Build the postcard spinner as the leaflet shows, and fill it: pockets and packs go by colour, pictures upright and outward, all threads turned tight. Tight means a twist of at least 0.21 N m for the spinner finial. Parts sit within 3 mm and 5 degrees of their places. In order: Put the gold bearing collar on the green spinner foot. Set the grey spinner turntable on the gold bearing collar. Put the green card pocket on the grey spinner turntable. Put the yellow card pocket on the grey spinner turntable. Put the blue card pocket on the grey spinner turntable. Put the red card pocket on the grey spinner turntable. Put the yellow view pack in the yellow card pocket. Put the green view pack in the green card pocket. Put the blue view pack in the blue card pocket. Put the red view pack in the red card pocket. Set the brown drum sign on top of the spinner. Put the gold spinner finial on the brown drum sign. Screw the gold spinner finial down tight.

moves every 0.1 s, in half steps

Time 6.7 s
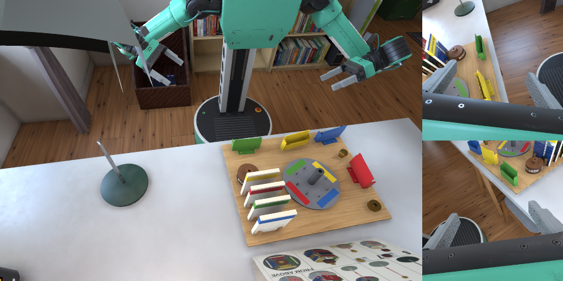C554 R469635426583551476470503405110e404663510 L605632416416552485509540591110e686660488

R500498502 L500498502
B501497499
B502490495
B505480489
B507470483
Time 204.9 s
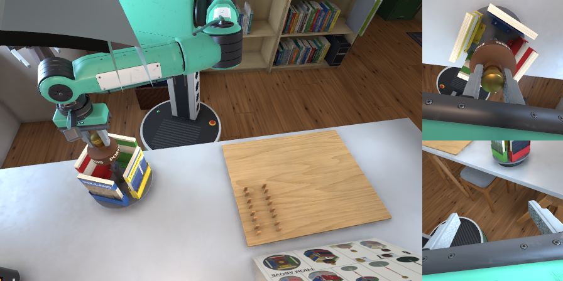C554 R343635440569551449439503421110e311662543 L425632342500600499400500495031e508581385

L502498502502608500500
L502498502502608500500
L502498502502606500500
L502498502502608500500e496502500
L502498502502608500500
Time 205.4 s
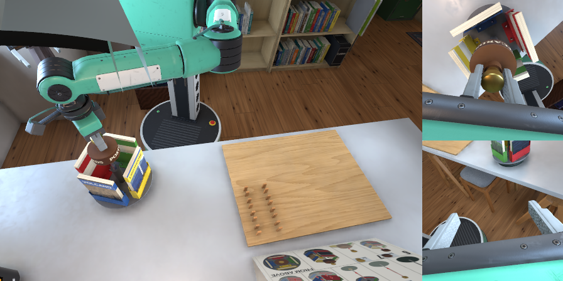C554 R343635440569551449439503421110e311662543 L425632342501600499440501580031e507583385

L502498502502608502500
L502498502502606502500
L502498502504608501500
L502498502504608500500
L502498502504608500500
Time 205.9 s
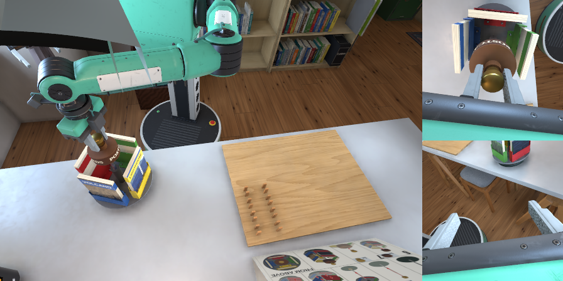C554 R343635441569551449439503421110e311662543 L425632342501600499533501594031e508586384

L502498502504606500500
L504498501504608500500
L504498501504608500500
L504498501502606500500
L502498502502608498500
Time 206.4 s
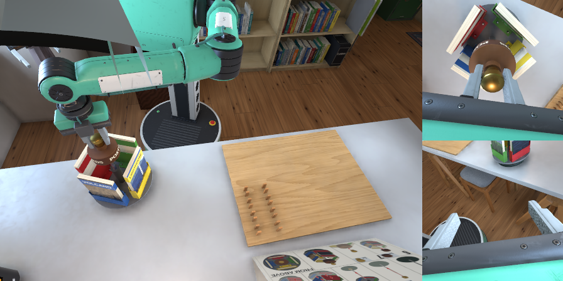C554 R343635440569551449439503421110e311662543 L425632342500600499597500525031e508588384

L502498502502606498500
L502498502502606500500
L502498502502604500500
L502498502502586500500
L502498502500558500510
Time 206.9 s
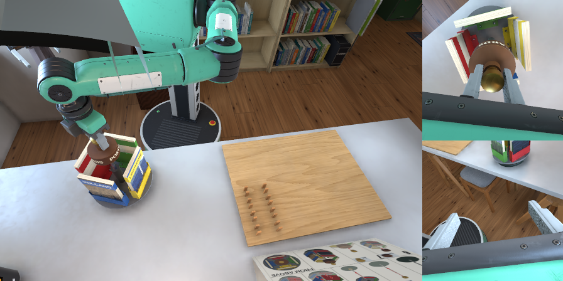C554 R343635440569551449439503421110e311662543 L425632342501600500582499442033e507590383

L502498502500510500508
L502498502500464500500
L502498502500426500500e496490502
L502496502498400500500
L502496502498390500500
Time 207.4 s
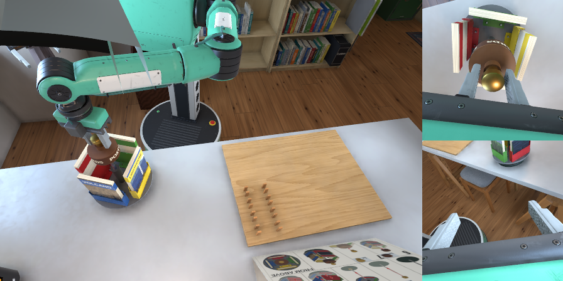C554 R343635441569551449439503421110e311662543 L425632342501600499600499491039e507588384

L502498502498386500500
L504500501498386500500
L504498501498386500500
L502498502498386500500
L502498502498386500500
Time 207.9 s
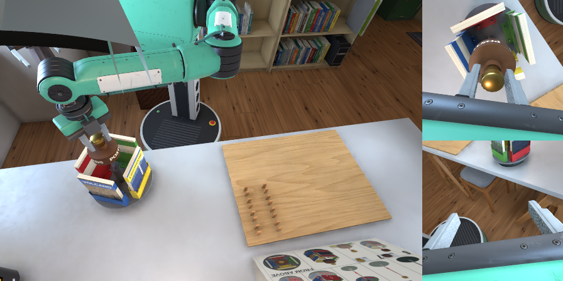C554 R343635440569551449439503421110e311662543 L425632342501600500558500581039e508587384

L502498502498386500500
L502498502498386500500
L502498502498388500500
L502498502498388500500e496486502
L504498501498386500500
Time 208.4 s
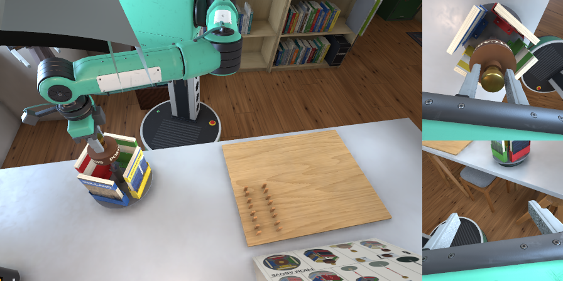C554 R343635440569551449439503421110e311662543 L425632342501600500460501592039e508585384

L502498502498386500500
L502498502498386500500
L502498502498388500500
L504498501498386500500
L504498501498388500500
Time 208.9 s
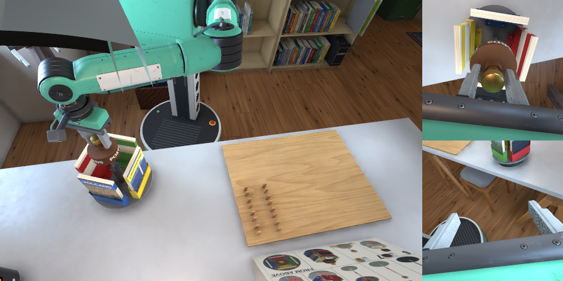C554 R343635440569551449439503421110e311662543 L425632342500600499401500512039e508582385

L502498502498388500500
L502498502498390500500
L502498502500410500500e493484505
L502498502500434500500
L502498502500464500500
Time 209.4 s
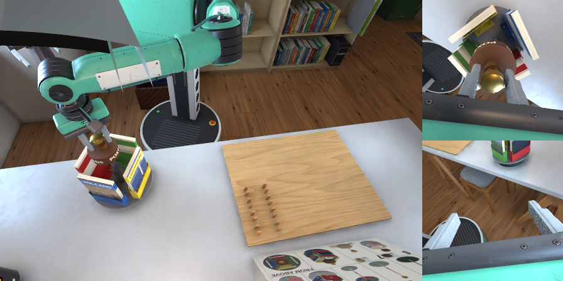C554 R343635441569551449439503421110e311662543 L425632342500600500422500437039e507579386

hold
hold
hold
L502498502500524500487
L502498502500550500500
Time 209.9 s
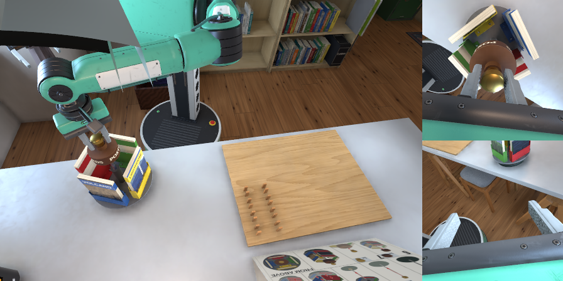C554 R343635440569551449439503421110e311662543 L425632342501600500417500445031e507579386

L502498502500578500500
L502498502502600500500
L502498504502610500500
L502498504502614500493
L502498504502614500504
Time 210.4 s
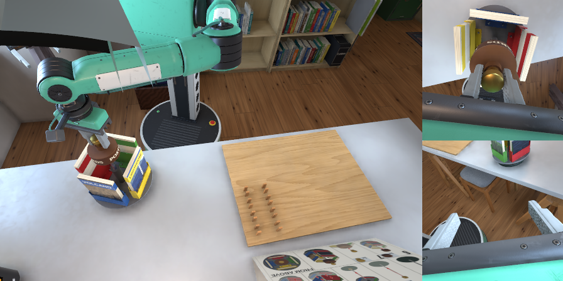C554 R343635440569551449439503421110e311662543 L425632342501600499406501533031e507582385

L502498504502614502500
L502498504502614502500
L502498504502614502500
L502498504504612500500
L502498504504612500500
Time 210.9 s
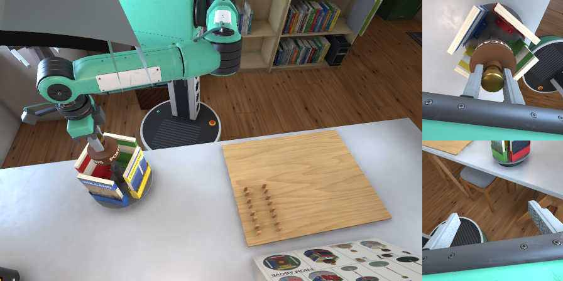C554 R343635440569551449439503421110e311662543 L425632342501600499480502598031e508585384

L502498502504612501500
L502498502504612501500
L504498501504614500500
L504498501504614500500e494506499
L504498501504612500500
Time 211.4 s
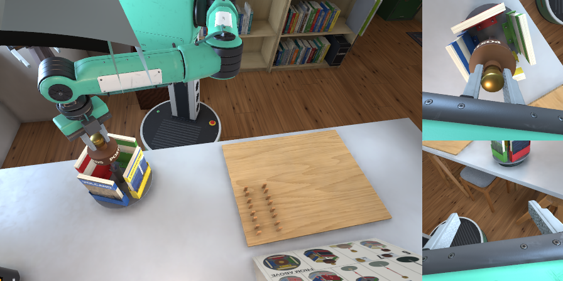C554 R343635441569551449439503421110e311662543 L425632342500600499574501567031e508587384

L504498501504612500500
L504498501502600498500
L502498502502588498500
L502498502502572498500
L502498502500560500500
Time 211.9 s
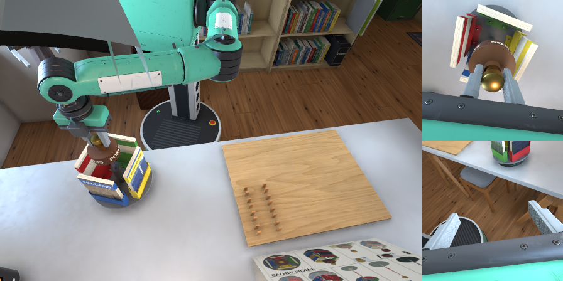C554 R343635440569551449439503421110e311662543 L425632342501600500600499494031e508589384

L502498502500546500500
L502498502500536500500
L502498502500520500500
hold
L502498502500504500500
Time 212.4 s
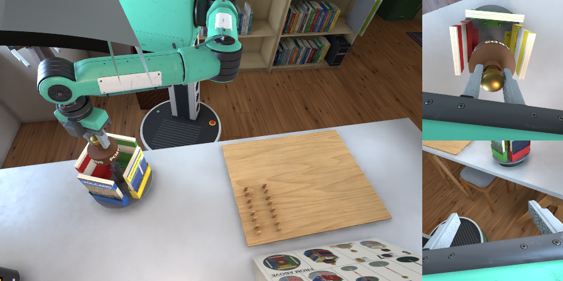C554 R343635440569551449439503421110e311662543 L425632342501600499596499474031e507589384

hold
hold
L502498502500502500529
hold
hold
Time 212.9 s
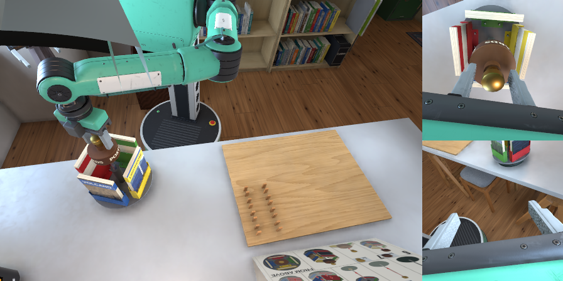C554 R343635440569551449439503421110e311662543 L425632342501600500596499473060e507589384

hold
L504496501
L504482501
L502466502
L503442506
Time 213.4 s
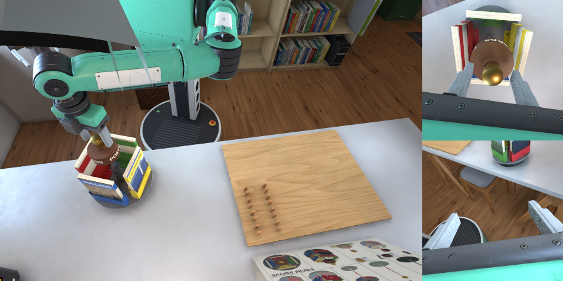C554 R343635440569551449439503421110e311662543 L425628342501600500596499472060e507588384

L507426511
L520430532
L537448556
L549470570e563482506
L550482574
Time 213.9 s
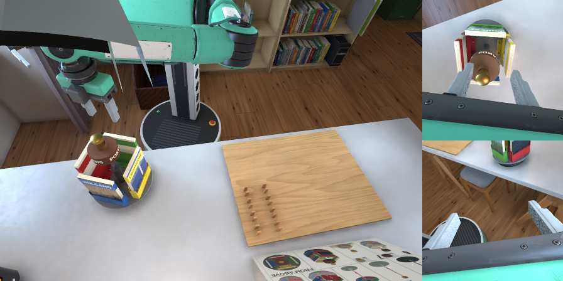C554 R343635441569551449439503421110e311662543 L432614354501600499596499472060e516580386

L538490560
L525494541e531488506
L513498521e517486506
L507498507
hold
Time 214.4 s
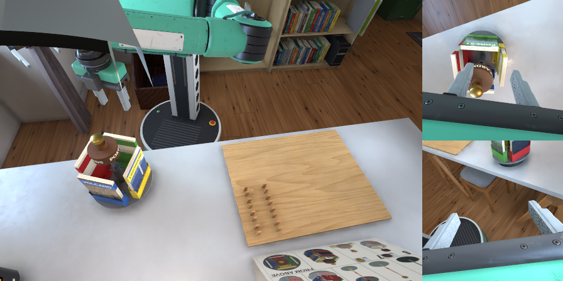C554 R343635441569551449439503421110e311662543 L437613361501600499596499472060e524578387

hold
hold
hold
hold
hold
